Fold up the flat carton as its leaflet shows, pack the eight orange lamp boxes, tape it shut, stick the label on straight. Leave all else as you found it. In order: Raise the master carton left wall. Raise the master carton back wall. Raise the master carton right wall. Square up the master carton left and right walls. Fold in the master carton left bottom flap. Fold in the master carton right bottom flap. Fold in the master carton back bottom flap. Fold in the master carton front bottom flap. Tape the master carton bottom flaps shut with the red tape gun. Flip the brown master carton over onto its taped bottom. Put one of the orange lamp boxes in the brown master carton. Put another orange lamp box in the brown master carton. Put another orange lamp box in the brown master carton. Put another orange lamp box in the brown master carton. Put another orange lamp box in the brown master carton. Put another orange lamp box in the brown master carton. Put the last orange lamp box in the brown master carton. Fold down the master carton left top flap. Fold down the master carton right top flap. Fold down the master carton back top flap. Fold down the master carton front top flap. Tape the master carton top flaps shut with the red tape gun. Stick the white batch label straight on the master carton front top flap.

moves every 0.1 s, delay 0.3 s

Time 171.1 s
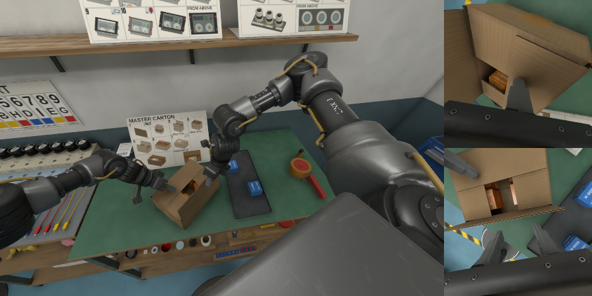C546 R492645344478597504554509583055e558548360 L449664344555583513425542551000e393579281 E471545

R472500508505501504500
R475510512505501504500
R477515515505500504500
R480520515505500504500e488516500
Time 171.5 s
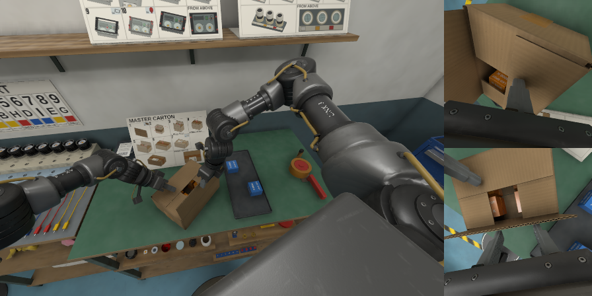C546 R486647344477597506554508584055e551550360 L449664344555582513425542551000e393579281 E471545

R484523515506500504500e492518500
R489524515506501504500e495519499
R494524515505501504500
R498522514504501504500
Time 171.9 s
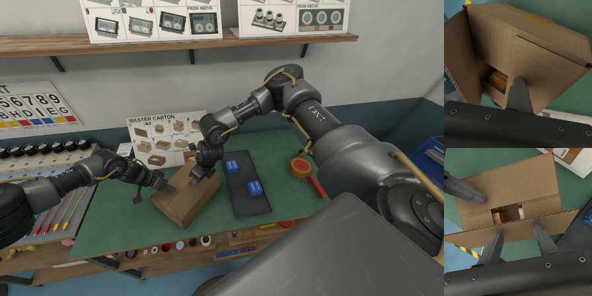C546 R476651350472595514555505583055e545555360 L449663344555582513425542551000e393579281 E471545

R501518512503501503500
R503514510503501502500
R504511507 L501503499499500500523
R503508504 L504500496500500501500
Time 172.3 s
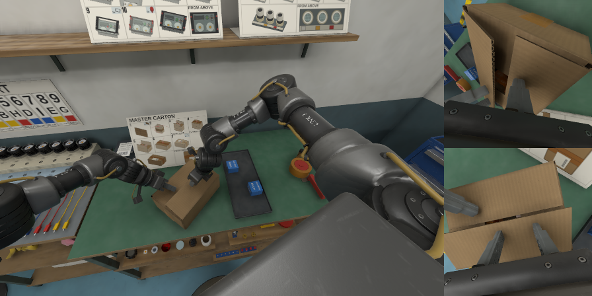C546 R472659354467592521556502583054e545562360 L449663345555582513425542551000e393578281 E471545

R502505502501500500500 L508497493502500503540
L512497491503500505540
R502503501500500500500 L510498492504500507532
L506502496506500510500
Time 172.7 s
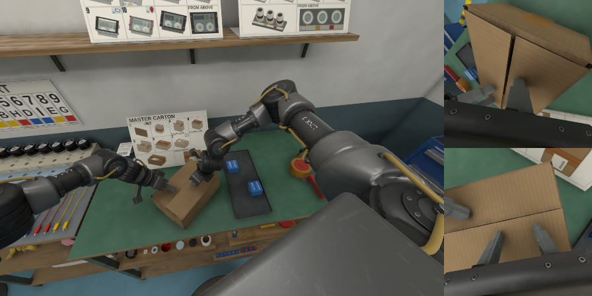C546 R473663356465591523556500583054e546565360 L449663344555582514425542551000e393578281 E471545

L501506499509500514500
L500508500510500516500
R502503501 L500508500510500516500
L501508499508500513500e508496506
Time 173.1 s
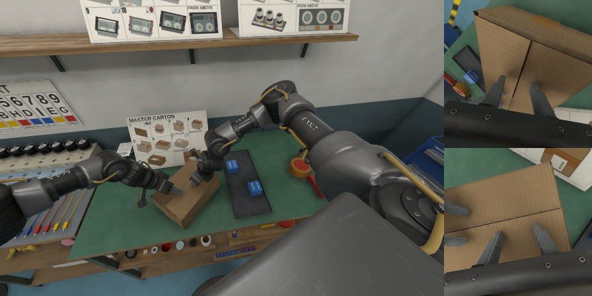C546 R472663357464590524556500583055e546565360 L453661341547586519421530554046e390577280 E471545

L501507499506500510500
L501506499503500505500
L500505499501501502500
hold
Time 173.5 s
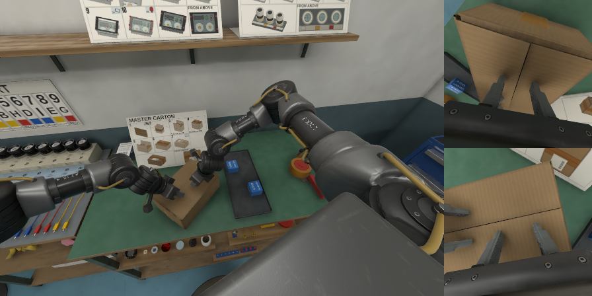C546 R473663357465590524556500583055e546565360 L454663341528591532417506556046e392575281 E471545

hold
R500492500 L500505499
R502485501499501500500 L500506499
R510486501496503499500
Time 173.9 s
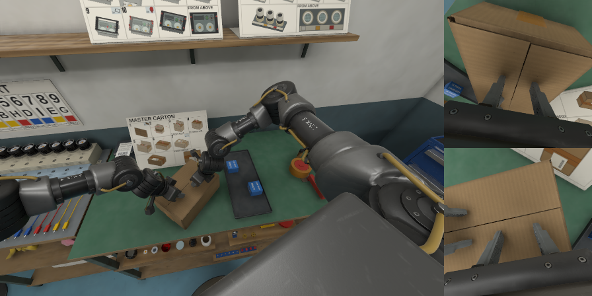C546 R473664357465591524556500583055e547566360 L454664341524591535418500557046e393574282 E471545

R523491502492506498500
R541490505490508497500
R558488507489508496500
R567487507489508496500e560483496
